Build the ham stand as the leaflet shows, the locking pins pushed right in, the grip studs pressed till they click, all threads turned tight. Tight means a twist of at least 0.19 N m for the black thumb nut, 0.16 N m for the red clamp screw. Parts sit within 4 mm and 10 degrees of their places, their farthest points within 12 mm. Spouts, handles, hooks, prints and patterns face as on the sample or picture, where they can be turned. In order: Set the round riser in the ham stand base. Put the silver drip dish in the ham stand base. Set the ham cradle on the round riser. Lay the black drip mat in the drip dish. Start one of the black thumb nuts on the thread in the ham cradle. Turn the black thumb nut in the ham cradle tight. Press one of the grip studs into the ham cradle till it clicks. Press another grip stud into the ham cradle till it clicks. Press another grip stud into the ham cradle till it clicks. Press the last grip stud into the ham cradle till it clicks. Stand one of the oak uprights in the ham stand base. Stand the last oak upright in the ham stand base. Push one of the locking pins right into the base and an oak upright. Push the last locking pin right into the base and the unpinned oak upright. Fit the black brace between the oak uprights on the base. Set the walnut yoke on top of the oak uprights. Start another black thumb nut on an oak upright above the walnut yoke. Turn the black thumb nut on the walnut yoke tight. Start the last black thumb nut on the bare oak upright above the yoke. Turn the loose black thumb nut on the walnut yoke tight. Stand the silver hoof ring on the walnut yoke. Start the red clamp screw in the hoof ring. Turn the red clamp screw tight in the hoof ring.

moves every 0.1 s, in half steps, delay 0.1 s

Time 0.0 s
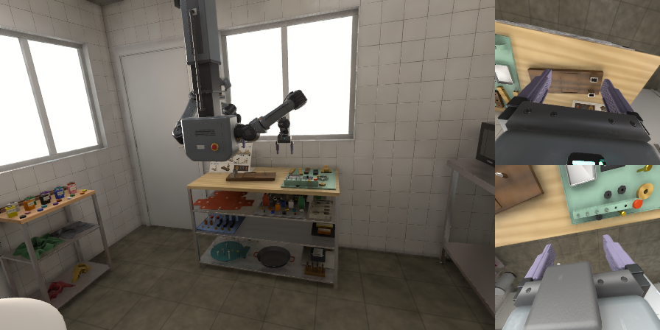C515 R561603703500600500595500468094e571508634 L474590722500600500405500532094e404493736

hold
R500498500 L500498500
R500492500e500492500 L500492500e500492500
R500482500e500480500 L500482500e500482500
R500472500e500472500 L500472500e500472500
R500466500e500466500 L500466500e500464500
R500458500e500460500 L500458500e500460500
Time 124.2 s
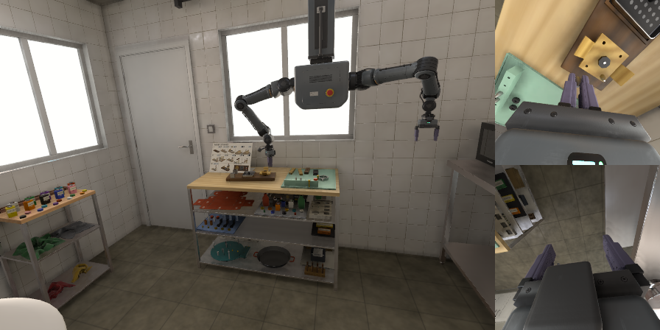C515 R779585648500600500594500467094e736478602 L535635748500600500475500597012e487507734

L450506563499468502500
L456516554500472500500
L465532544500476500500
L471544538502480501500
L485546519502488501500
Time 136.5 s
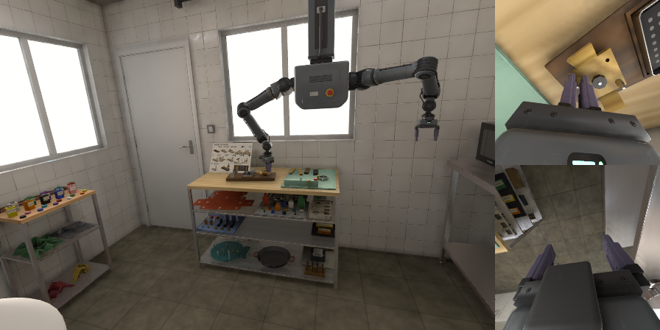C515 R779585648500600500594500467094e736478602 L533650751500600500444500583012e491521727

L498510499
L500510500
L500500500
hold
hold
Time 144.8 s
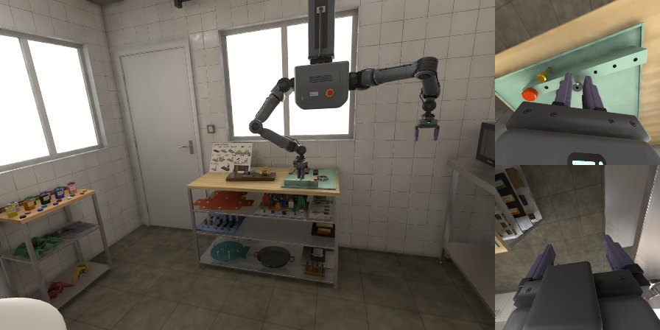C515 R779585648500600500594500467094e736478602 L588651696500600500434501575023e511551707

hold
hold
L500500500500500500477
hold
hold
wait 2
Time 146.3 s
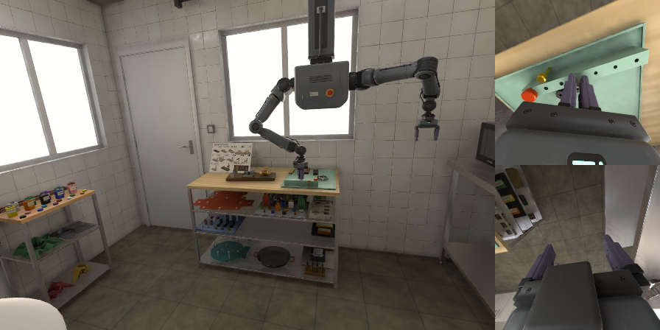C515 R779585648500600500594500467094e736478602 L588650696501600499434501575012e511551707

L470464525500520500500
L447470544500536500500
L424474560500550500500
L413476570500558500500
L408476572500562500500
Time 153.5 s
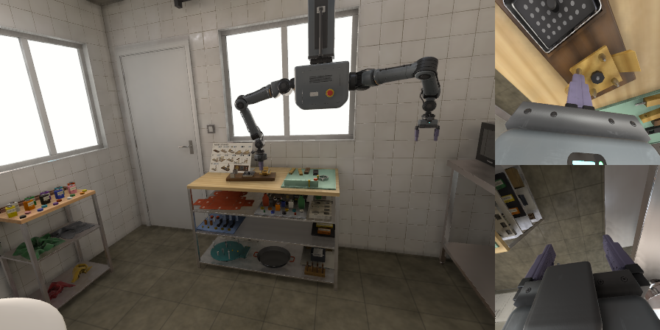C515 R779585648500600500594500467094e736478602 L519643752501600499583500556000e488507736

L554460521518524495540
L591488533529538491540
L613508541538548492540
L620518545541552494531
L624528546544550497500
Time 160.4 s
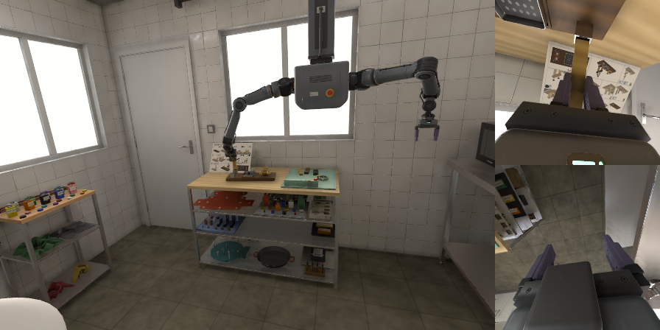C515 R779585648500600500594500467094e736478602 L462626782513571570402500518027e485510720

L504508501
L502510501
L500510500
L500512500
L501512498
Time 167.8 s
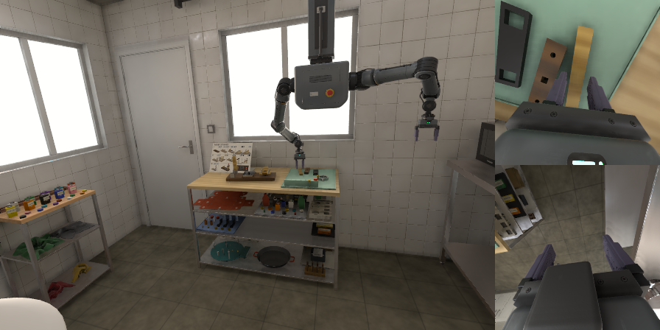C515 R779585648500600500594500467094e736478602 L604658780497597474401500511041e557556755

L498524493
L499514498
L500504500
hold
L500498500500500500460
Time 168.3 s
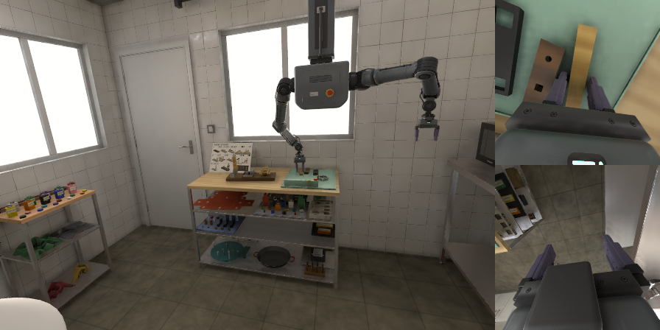C515 R779585648500600500594500467094e736478602 L604663779497596474401500511041e560556755

L500500500
hold
hold
hold
hold
hold
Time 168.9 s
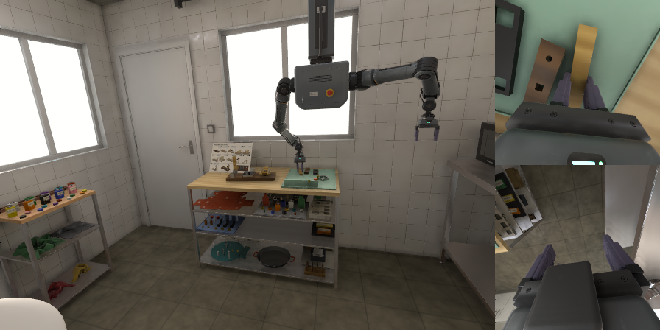C515 R779585648500600500594500467094e736478602 L604663779497596474401500511027e560556755

hold
L500476500
L497454503503502497500
L483450518516506486500
L469452529528512474500
L458454538541516463500
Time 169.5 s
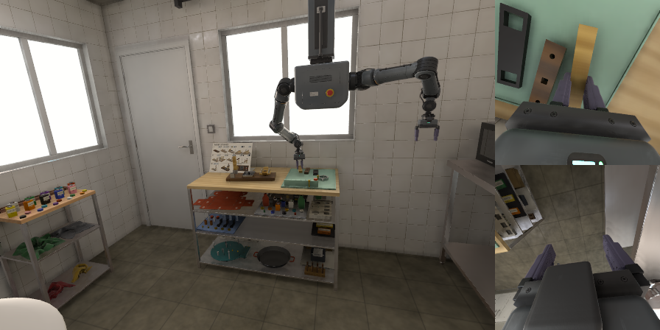C515 R779585649500600500594500467094e736478602 L603656781501598479401504513027e550556753

L453454550553520458500
L449452550559522458500
L450448553564522461500
L450446555568520464500e400432450
L448446554569518467500
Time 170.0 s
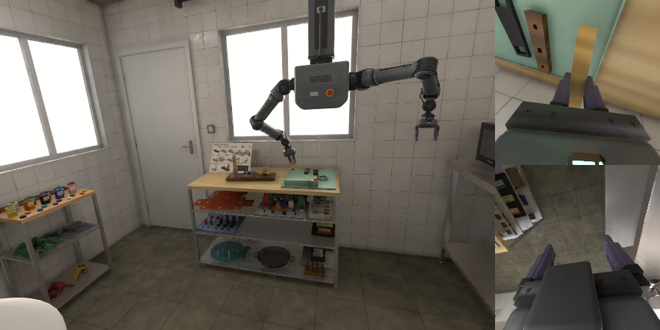C515 R779585648500600500594500467094e736478602 L591642793535591522411525539027e511544738

L446444554570514469500
L444444553571512474500
L443444549570508478500
L447448544565504480500
L459462530551502487500
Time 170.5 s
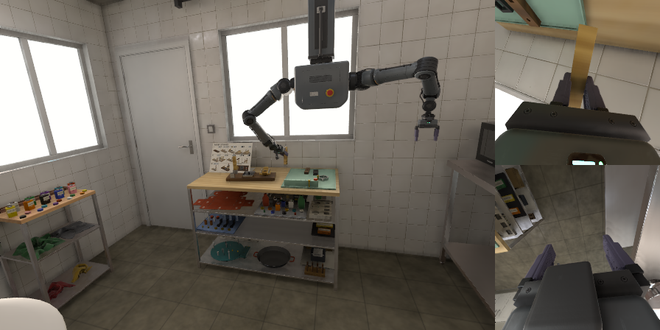C515 R779585648500600500594500467094e736478602 L577627807560550562424513564027e499536727

L471476521535500493500
L484488512518498495500
hold
hold
L500500500
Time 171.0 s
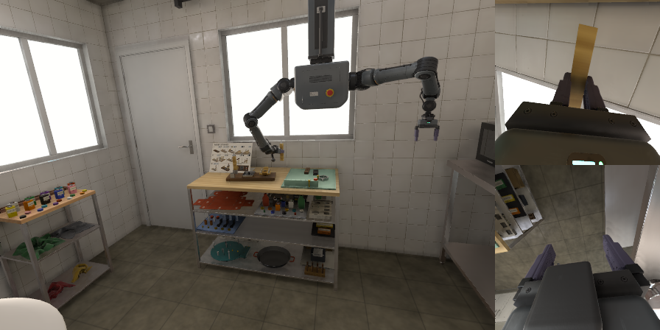C515 R779585648500600500594500467094e736478602 L570621812564526573425501566027e502540723

B500501501
B499505507
B497513520
B494522535
B491531548
B489538558
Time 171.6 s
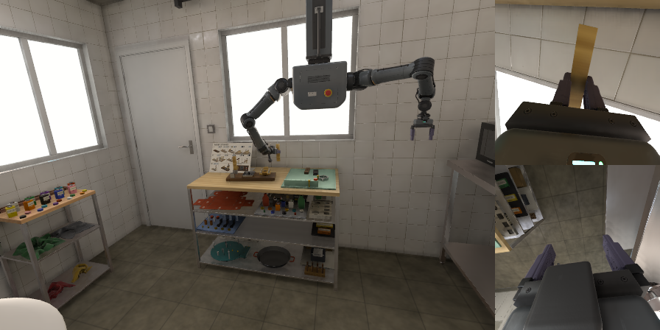C515 R775585658500600500596500472094e734478609 L558621809559526576421501561027e494540716

B488543566
B487546571
B486547573
B486547571
B487544567
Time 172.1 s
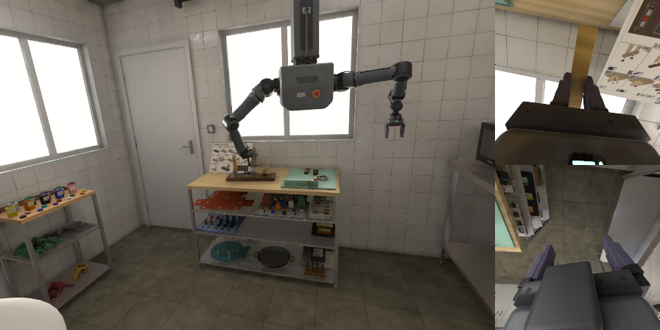C515 R751585698500600500600500497094e724478640 L502621789539526588408501540027e464540683

B489539561
B491533552
B493526540
B495517526
B498507512
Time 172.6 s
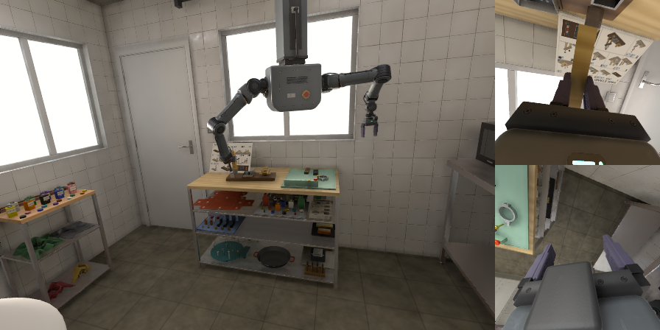C515 R722585725500600500598500519094e708478663 L460621761519526595402501519027e446540650

hold
hold
hold
hold
hold
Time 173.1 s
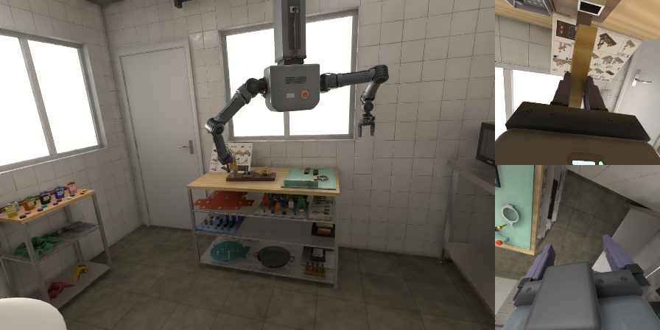C515 R720585727500600500598500521094e707478665 L457621758517526595401501517027e445540647

L504510501
L505520503
L507522504502502501500
L505518503
L502510501
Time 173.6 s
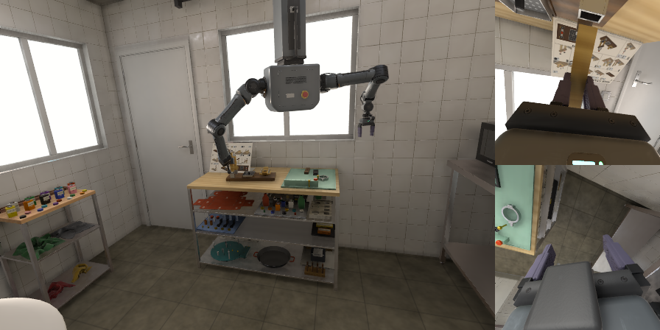C515 R720585727500600500598500521094e707478665 L458624759517526595402500518027e447543648

hold
hold
hold
L500502500
L498504501
L496508501498500499500
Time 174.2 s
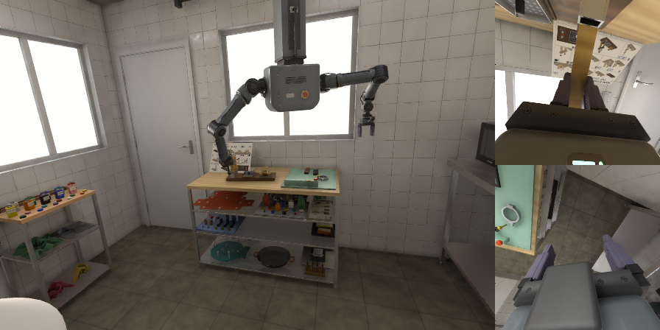C515 R720585727500600500598500521094e707478665 L458626759517526595402500518027e448544649

L498510501
L499510502
L500510500
L500510500
L500512500
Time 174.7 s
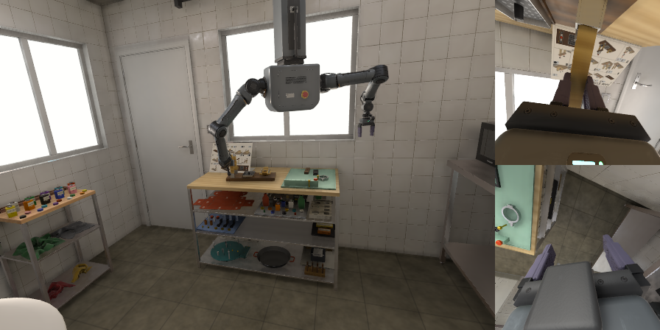C515 R720585728500600500598500521094e707478665 L457628759518526595402501518027e449545650

L500514500499500502500
L500514500
L500512500
L500512500
L500514500
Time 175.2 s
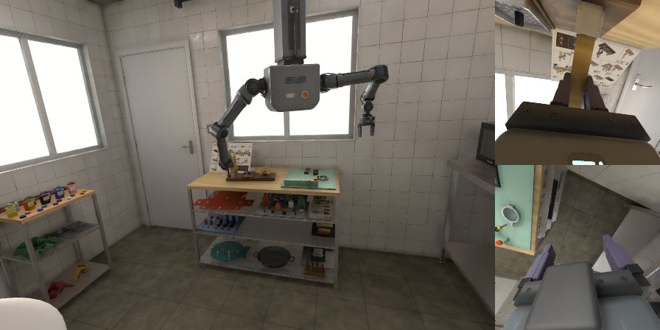C515 R720585727500600500598500521094e707478665 L457631759518526595402500518027e451547651

L498514499
L498514499
L498514499
L498514499
L498512499
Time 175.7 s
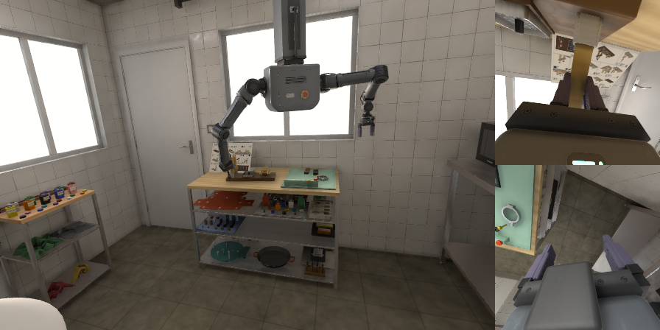C515 R720585728500600500598500521094e707478665 L457634759518526595402500518027e453550652

L498512499
L498514499
L498514499
L498510499
L500500500
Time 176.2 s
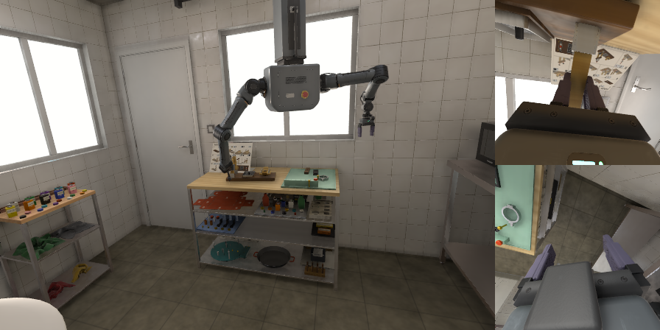C515 R720585727500600500598500521094e707478665 L457637759518526595402500518027e454551654

hold
L500500500500500500500
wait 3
L500500500500500500510
hold
hold
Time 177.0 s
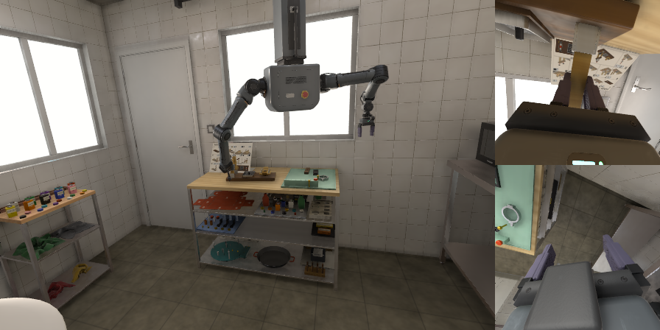C515 R720585727500600500598500521094e707478665 L457637759518526595402500518027e454551653

hold
hold
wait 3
L495494482
L492490462
L489486447
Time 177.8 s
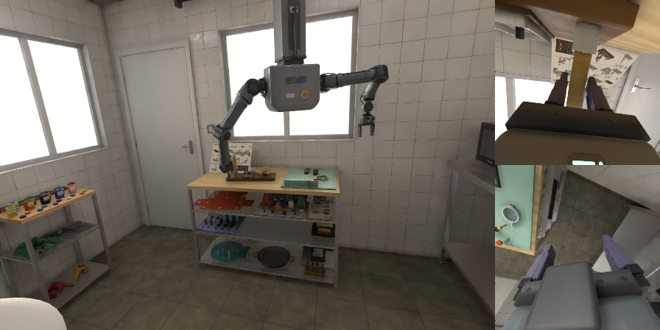C515 R720585728500600500598500521094e707478665 L457636758518526595402500518037e454551652

L494482447
L508476456498500501500
L529472470496500501494
L558482470491500502500
L583498460487502503500
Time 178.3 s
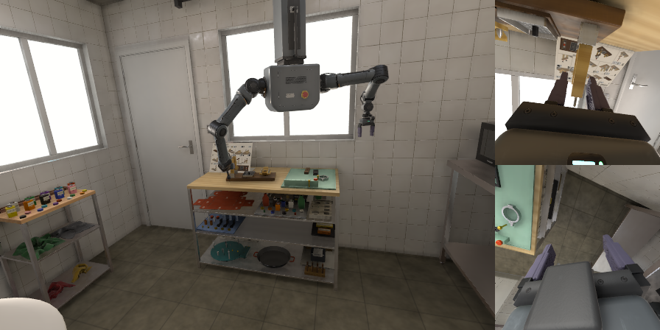C515 R720585727500600500598500521094e707478665 L458631746517528594402500518037e449543642

L597504456486502505500
L599504456486502505500
L599508454484504504500
L600508452484504504500e510502484
L600506452487502503500
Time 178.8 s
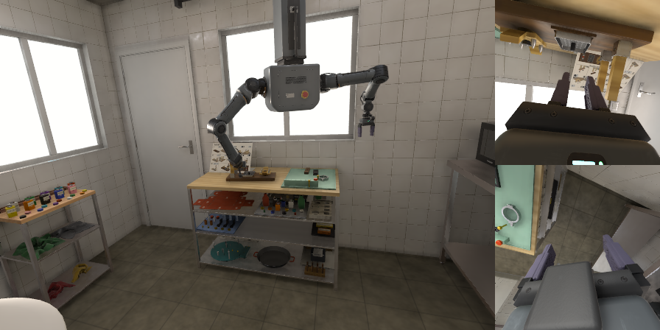C515 R720585727500600500598500521094e707478665 L483631734518541589402499520031e449540635

L599506454487502503500
L599508454484504504500
L599508454484504504500
L600506452484502504500
L600506452484502504500
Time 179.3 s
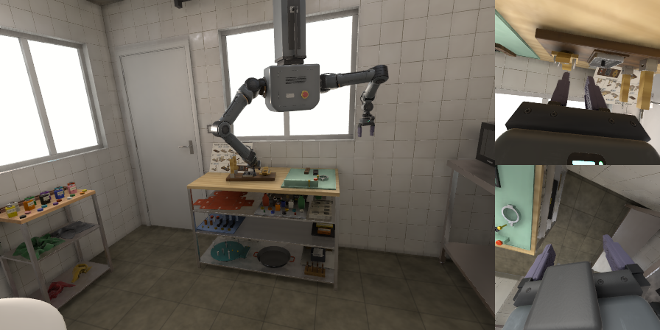C515 R720585728500600500598500521094e707478665 L511633722518554582403498523031e457543629

L599506454484502504500
L597506454486502505500
L600506452487504503500e560524483
L600508452485504502500
L597506456484502504500
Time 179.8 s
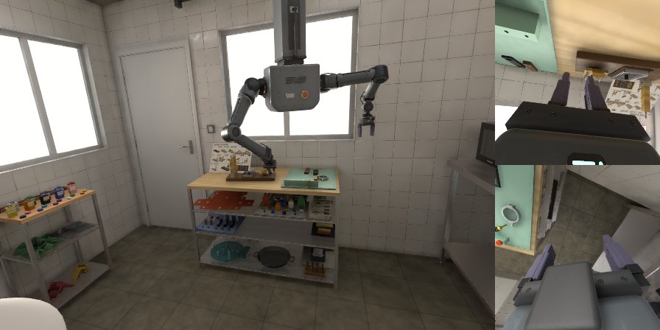C515 R720585727500600500598500521094e707478665 L538635708518566573403498525031e472549623

L600506452484502504500
L600506451484504504500
L597506454484504504500
L598506452485502502500
L600506451485502502500
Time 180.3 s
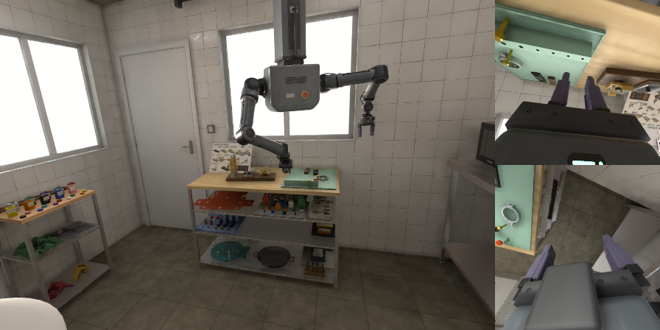C515 R720585727500600500598500521094e707478665 L565637696517576562404498528031e494554618

L600506452484502504500
L597506454484504504500e588498505
L588506460487504503500e578496509
L575508467489502503500e572494509
L553514481491502502500
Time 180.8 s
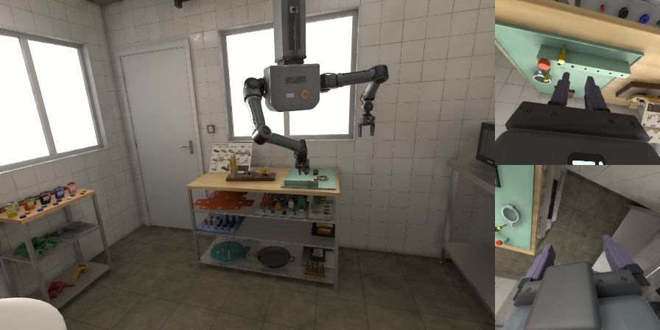C515 R720585728500600500598500521094e707478665 L592638683516584551405499531031e518553617

L528518497
L507514504
L502506501498500499500
hold
hold
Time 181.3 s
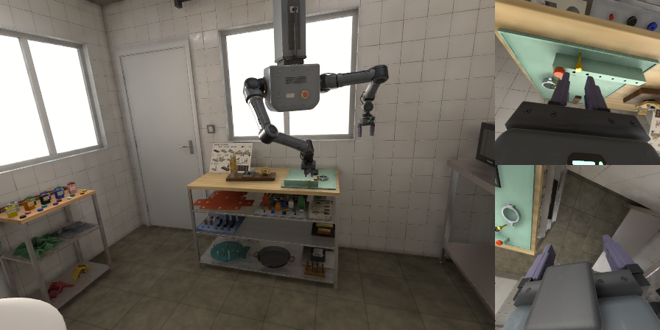C515 R720585727500600500598500521094e707478665 L600642681516587547405500532031e526553620

L502510507
L505524512
L505534520
L505540520
L504536518
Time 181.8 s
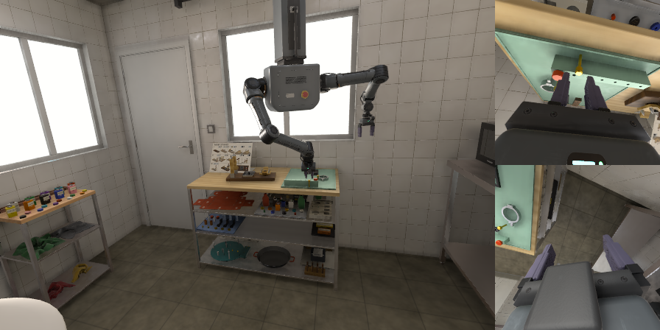C515 R720585727500600500598500521094e707478665 L600646683516587547405500531031e527555623

L503524513
L500512506
L499504502
hold
L501500498500500500469
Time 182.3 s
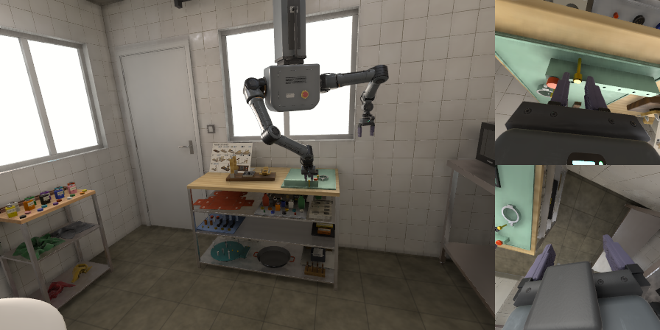C515 R720585727500600500598500521094e707478665 L601652686516587547405500531031e530556627

hold
hold
hold
hold
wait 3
L498482501
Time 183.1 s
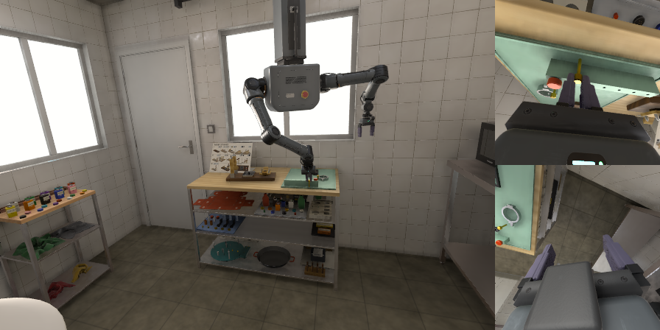C515 R720585727500600500598500521094e707478665 L601652686516587547405500531015e530556627

L494464500499496496500
L471460498496486484500
L445466497493474473500
L422466498490464462500
L410464496488456453500e389474449
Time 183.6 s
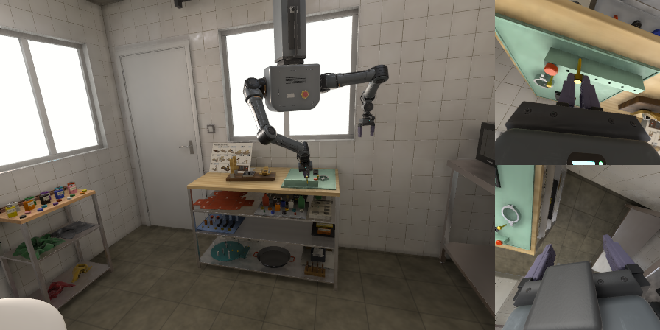C515 R720585727500600500598500521094e707478665 L595644686520586546403512521015e521554619

L404464497484454452500
L404464497480456451500
L411464499478458453500
L420468497478464459500
L438476498484472469500
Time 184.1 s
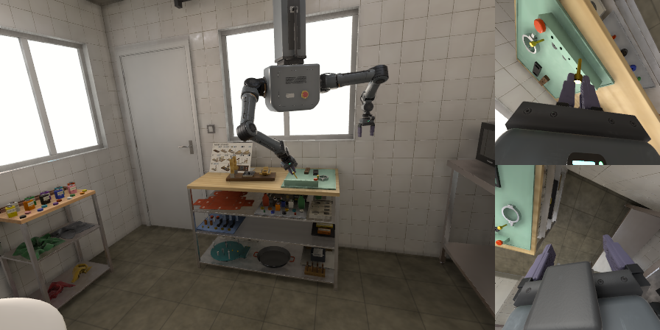C515 R720585727500600500598500521094e707478665 L570634685539581544418552477015e491544608

L459486499489482480500
L484494500494490490500
L496498501
hold
hold
